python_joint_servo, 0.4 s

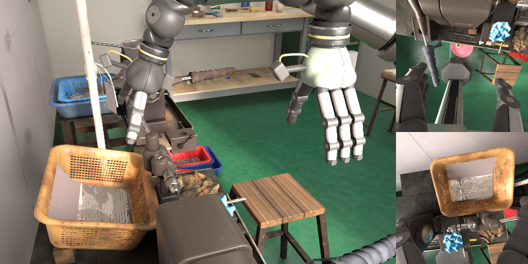R joints 122 26 -128 59 -66 22 -138, 762 -322 1029, 39 -4 -92, -14 -99 -2, 126, tips 0 -102 126, 23 102 129, 0 101 129, -23 102 129. L joints 150 -6 -127 89 -43 60 -79, 481 -64 1081, 0 0 -100, 0 -100 0, 126, tips 0 76 145, 23 -74 147, 0 -74 147, -23 -74 147. Torso joints 625. Camera 832 394 1342, -27 -86 -43, -95 31 -2
right.servo_j([2.135, 0.454, -2.231, 1.022, -1.150, 0.389, -2.404])
right.gripper.move(0.126)
right.move_thumb(0.000, -0.102, 0.126)
right.move_index(0.023, 0.102, 0.129)
right.move_middle(0.000, 0.101, 0.129)
right.move_ring(-0.023, 0.102, 0.129)
left.servo_j([2.623, -0.103, -2.224, 1.560, -0.754, 1.049, -1.381])
left.gripper.move(0.126)
left.move_thumb(0.000, 0.076, 0.145)
left.move_index(0.023, -0.074, 0.147)
left.move_middle(0.000, -0.074, 0.147)
left.move_ring(-0.023, -0.074, 0.147)
torso.move(0.625)

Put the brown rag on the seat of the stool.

right.servo_j([2.161, 0.523, -2.198, 1.097, -1.239, 0.368, -2.252])
right.move_thumb(0.000, -0.086, 0.139)
right.move_index(0.023, 0.085, 0.140)
right.move_middle(0.000, 0.085, 0.141)
right.move_ring(-0.023, 0.085, 0.140)
